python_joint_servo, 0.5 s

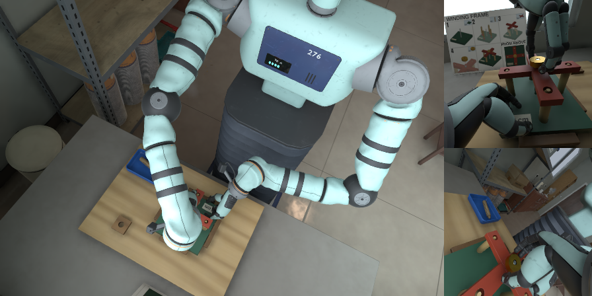R joints 74 16 -81 48 148 -131 -104, 446 -88 141, -1 2 -100, -95 -30 0, 42, tips 13 12 105, 18 67 105, 3 66 105. L joints 35 21 -74 97 17 -75 146, 391 -48 63, 10 -58 -81, -93 -34 13, 18, tips 13 -18 104, 13 -61 105, 5 -37 63. Torso joints 339. Base. Camera 677 43 1041, -45 -14 -88, -46 88 10
right.servo_j([1.284, 0.282, -1.406, 0.836, 2.575, -2.289, -1.816])
right.gripper.move(0.042)
right.move_thumb(0.013, 0.012, 0.105)
right.move_index(0.018, 0.067, 0.105)
right.move_middle(0.003, 0.066, 0.105)
left.servo_j([0.612, 0.368, -1.283, 1.696, 0.299, -1.314, 2.546])
left.gripper.move(0.018)
left.move_thumb(0.013, -0.018, 0.104)
left.move_index(0.013, -0.061, 0.105)
left.move_middle(0.005, -0.037, 0.063)
torso.move(0.339)
base.move(0.000, 0.000, 0.000)

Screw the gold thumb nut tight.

right.servo_j([1.243, 0.314, -1.424, 1.279, 2.105, -2.512, -2.410])
right.gripper.move(0.022)
right.move_thumb(0.013, 0.024, 0.105)
right.move_index(0.018, 0.054, 0.105)
right.move_middle(0.003, 0.055, 0.105)
left.servo_j([0.614, 0.368, -1.282, 1.694, 0.307, -1.313, 2.543])
left.gripper.move(0.020)
left.move_index(0.011, -0.065, 0.106)
torso.move(0.337)
